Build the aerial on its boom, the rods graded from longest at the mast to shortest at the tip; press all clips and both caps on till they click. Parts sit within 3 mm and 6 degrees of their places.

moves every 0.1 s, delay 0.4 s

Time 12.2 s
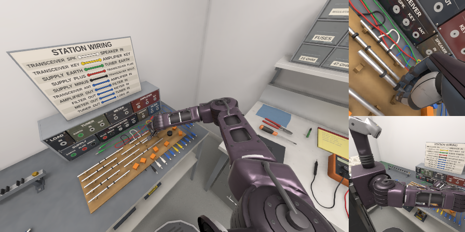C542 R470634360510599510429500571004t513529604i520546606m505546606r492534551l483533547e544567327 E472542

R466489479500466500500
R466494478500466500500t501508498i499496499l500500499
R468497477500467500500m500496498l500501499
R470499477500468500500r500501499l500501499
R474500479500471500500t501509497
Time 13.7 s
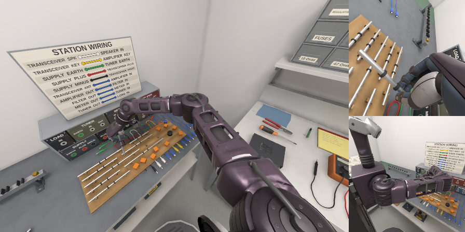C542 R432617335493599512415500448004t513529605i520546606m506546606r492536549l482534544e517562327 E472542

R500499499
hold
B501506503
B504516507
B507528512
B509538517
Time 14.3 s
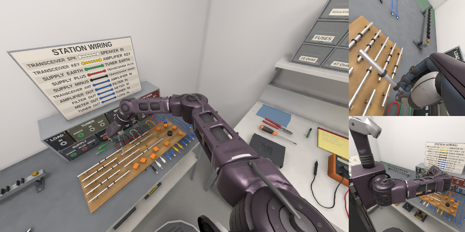C542 R432617335492599512415500447004t513529605i520546606m506546606r492535550l482534545e517562327 E472542

B510547521
B512555524
B513560526
B514562527
B513561527
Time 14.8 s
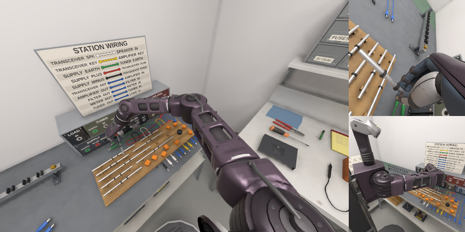C542 R431617335492599512415500447004t513529605i520546606m506546606r492535550l482534545e519562327 E472542

B513561527
B512557525
B511549522
B509542519
B507532514
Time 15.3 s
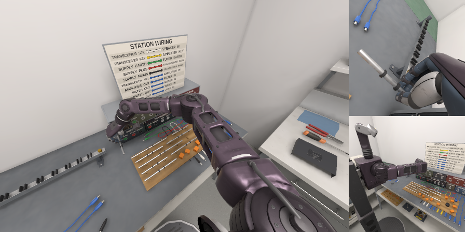C542 R432617335492599512415500447004t513529605i520546606m506546606r492535550l482534545e521562327 E472542

B505522509
B503511505
hold
hold
hold
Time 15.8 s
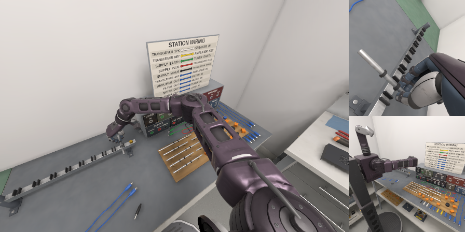C542 R433617335493599512415500447004t513529605i520546606m506546606r492535550l482534545e520562327 E472542

hold
hold
R497500505
R498501512
R497503516500501500500
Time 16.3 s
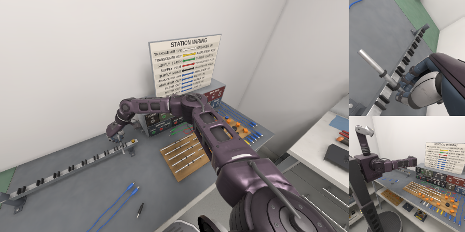C542 R432617335492599512415500447004t513529605i520546606m506546606r492535550l482534545e516562327 E472542

R496505516
R497507511501501500500
R499509505
R499505502
hold
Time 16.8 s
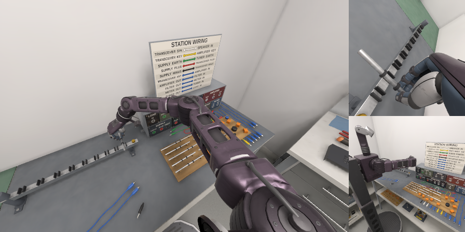C542 R431618341492599512415500448004t513529605i520546606m506546606r492535550l482534545e514564326 E472542

hold
hold
R499504498501500501500t501507498i500498500
R499508497502501501500
R499510498
R500510499i500496499
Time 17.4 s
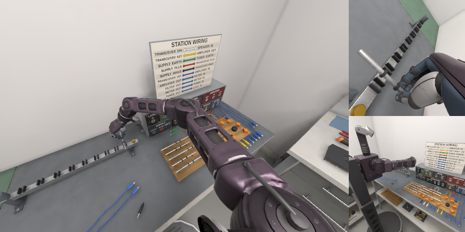C542 R431621344493599513414500448004t513529605i520546606m506546606r492535550l482534545e512566325 E472542

R500509499
R499508498
R499507498
R500506499
R500505499
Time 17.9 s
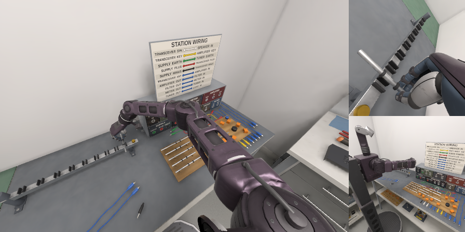C542 R431625343492599514414500449004t513529605i520546606m506546606r492535550l482534545e512569325 E472542

R499505499
R499505498
R499504498
hold
hold
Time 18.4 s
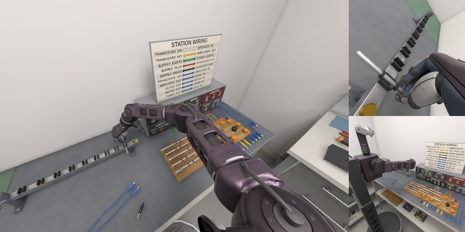C542 R431629343492599514414500449004t513529605i521546606m506546606r492535550l482534545e511571324 E472542

hold
Rt500503499i499499499m500499499
Rt501500500i500499500m500499500
Rt500498500i500502500m500502500
Rt500496500i500504500m500504500
Rt500494499i501510499m500509499r500500501l500500501
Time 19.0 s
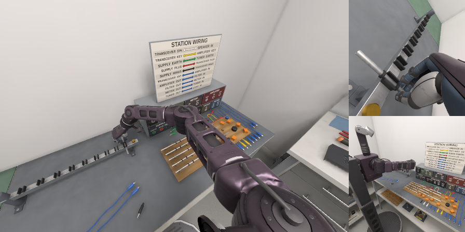C542 R430631343492599514414500449004t513529605i521546606m506546606r492535550l482534545e511572324 E472542

Rt500496499i500508499m500506499r500500502l500500502
Rt499500500i499504500l500500502
Ri499500500r500500502
R500494499m499499500l500500501
R500484499t500501500r499500502l500500501e503489503
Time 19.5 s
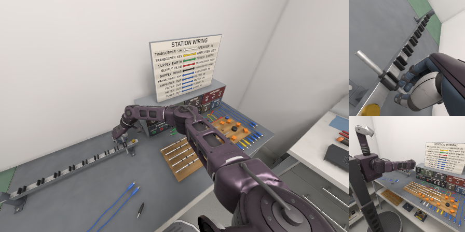C542 R430631343492599514414500449013t513525605i521550606m506551606r492535550l482534545e511572324 E472542

R505475499500501500500l500500501e511481506
R514469500500504500500r500500502l500500501
R529473502500508500500t500499500i500501500m500502500
R547483503500512500500
R559492504500515500500r500499501l500499501e565484505
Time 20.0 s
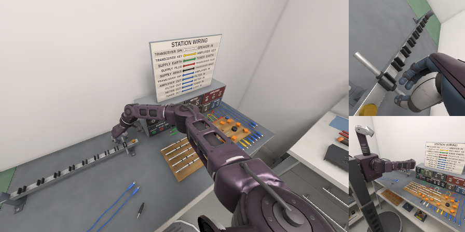C542 R430628343492599514414500449016t512525605i520554606m505554605r492535553l482534548e511570324 E472542

R562497503499517500500t500499500e564484499
R562499502499519500500
R561500503499520499500l501499501
R562500505500521499500
R561499507500522500500
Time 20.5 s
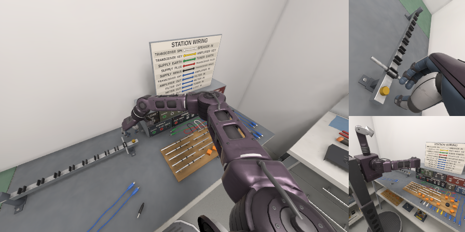C542 R450617345494598516406500465018t512524605i520555606m505555605r492534555l482534549e535560329 E472542

R560500509499524500500
R560500513499526499500
R559500518500525499500e540499473
R557499523500525499500e532499474
R555499526500525500500e525501478
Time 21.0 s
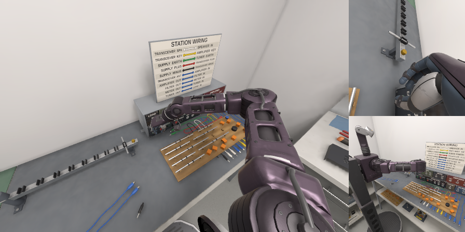C542 R483616348500599517400499502019t512524605i520555606m505555605r492534555l482532550e566555321 E472542

R554500529500524500500e520501481
R552501531500522499500
R552502533500521499500
R550506533500519499500
R548511532500517500500
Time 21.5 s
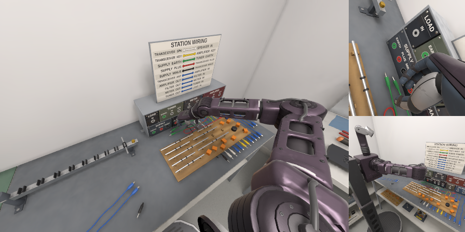C542 R515617359507599514412500548019t512524605i520555606m505555605r492534555l482532550e586556307 E472542

R544515529501514500500
R538519524501512499500
R528523517500509499500
R518526511500506499500
R509524506
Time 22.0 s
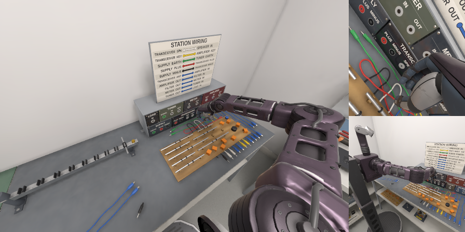C542 R543620376512599510436500577019t512524605i520555606m505555605r492534555l482532550e590557303 E472542

R504520502501501500500
R500513500e495501505
hold
hold
hold
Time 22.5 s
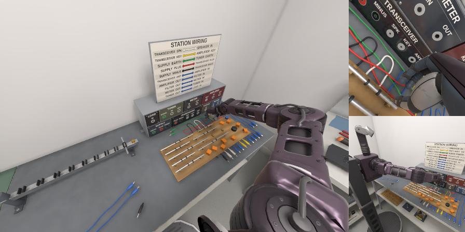C542 R558632385514599508448501585019t512524605i520555606m505555605r492534555l482532550e587560306 E472542

hold
R500506498
R501512497500501499500
R500514497
R499513498
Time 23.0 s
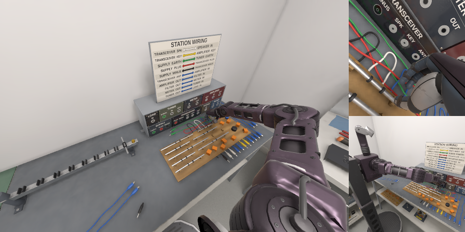C542 R558635385513599508448500585019t512524605i520555606m505555605r492534555l482532550e585560307 E472542

R499512498
R499509499t500505500i500494500m500495500
R499506499
R499503499t500505500i500494500m500495500
Rt500505500i500494500m500495500
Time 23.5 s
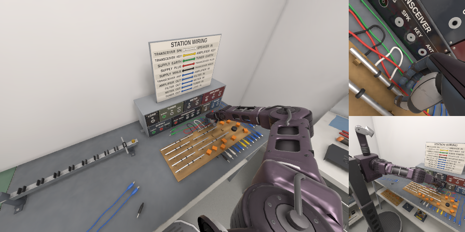C542 R558642385514599508449500586019t512524605i520555606m505555605r492534555l482532550e584562308 E472542

R499500498t500505500i500494500m500495500
Rm500495500
Rt500500499i499499499
Rt501507498i499495498m500498498l500500499
Rt501511497i498493498m500497498r500500497l500500498
